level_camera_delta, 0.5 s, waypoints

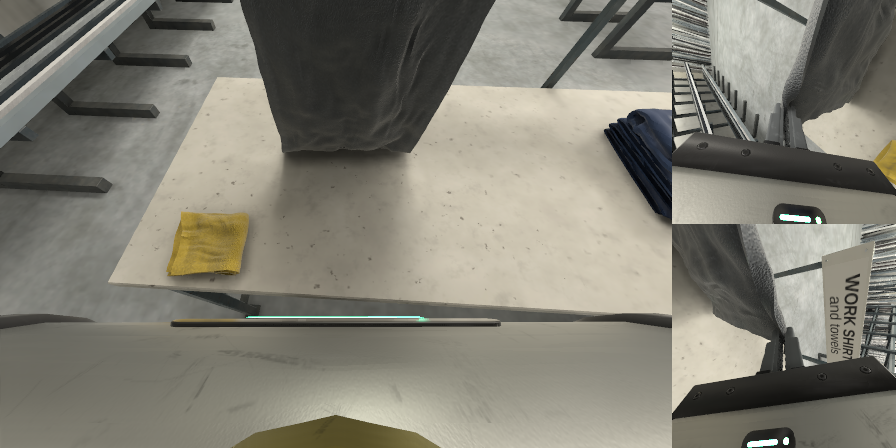R 191 11 382, 5 63 77, 4 -78 63, 6. L -87 11 399, 5 63 78, -3 78 -63, 4. Base. Head 0 62. Camera 1275, 0 88 47, 100 0 0

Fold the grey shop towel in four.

R499446494513500500501 L499446494512500499496 B500500500
